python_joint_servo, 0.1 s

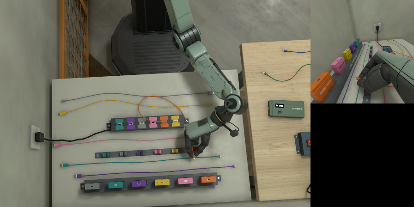R joints -27 27 81 -57 -93 127, 730 99 902, 69 -12 -72, -13 -99 5, 0, tips 19 47 148, 22 66 150, 8 54 76, -14 52 68. Torso joints 613. Base. Camera 797 -62 2269, -20 2 -98, 6 100 0
arm.servo_j([-0.470, 0.466, 1.408, -0.989, -1.631, 2.224])
arm.gripper.move(0.000)
arm.move_thumb(0.019, 0.047, 0.148)
arm.move_index(0.022, 0.066, 0.150)
arm.move_middle(0.008, 0.054, 0.076)
arm.move_ring(-0.014, 0.052, 0.068)
torso.move(0.613)
base.move(0.000, 0.000, 0.000)

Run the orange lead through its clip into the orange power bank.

arm.servo_j([-0.468, 0.465, 1.406, -0.985, -1.623, 2.223])
arm.move_thumb(0.021, 0.062, 0.142)
arm.move_index(0.025, 0.051, 0.144)
arm.move_ring(-0.014, 0.051, 0.067)
